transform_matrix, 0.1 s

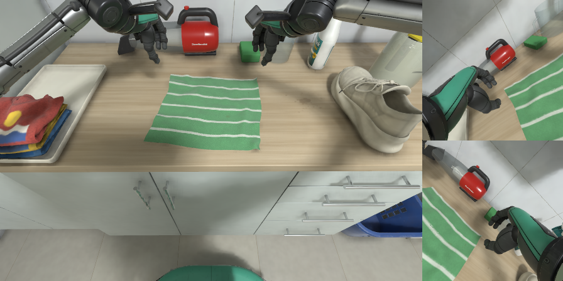R 640 -134 1006, 23 3 -97, 95 19 24, 36, tips 15 21 124, 24 72 125, 6 72 125, -10 40 66, -22 39 60. L 638 139 1013, 22 -8 -97, -96 13 -23, 35, tips 15 -22 124, 24 -72 125, 6 -72 125, -10 -41 66, -21 -39 59. Base. Head 0 46. Camera 130 0 1294, 61 0 -80, 0 -100 0
right matrix: -0.190 0.954 0.234 0.640 0.982 0.188 0.033 -0.134 -0.013 0.235 -0.972 1.006; gripper: 0.036; thumb: 0.015 0.021 0.124; index: 0.024 0.072 0.125; middle: 0.006 0.072 0.125; ring: -0.010 0.040 0.066; little: -0.022 0.039 0.060
left matrix: -0.140 -0.965 0.223 0.638 -0.989 0.126 -0.078 0.139 0.047 -0.232 -0.972 1.013; gripper: 0.035; thumb: 0.015 -0.022 0.124; index: 0.024 -0.072 0.125; middle: 0.006 -0.072 0.125; ring: -0.010 -0.041 0.066; little: -0.021 -0.039 0.059
base: 0.000 0.000 0.000
head: 0.001 0.801

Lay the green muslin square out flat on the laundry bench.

right matrix: -0.087 0.968 0.237 0.640 0.996 0.081 0.033 -0.134 0.013 0.239 -0.971 1.007; ring: -0.009 0.040 0.066; little: -0.021 0.039 0.060
left matrix: -0.140 -0.963 0.231 0.647 -0.989 0.123 -0.086 0.134 0.054 -0.240 -0.969 1.013; thumb: 0.015 -0.021 0.124; index: 0.024 -0.071 0.125; middle: 0.006 -0.071 0.125; ring: -0.010 -0.041 0.065
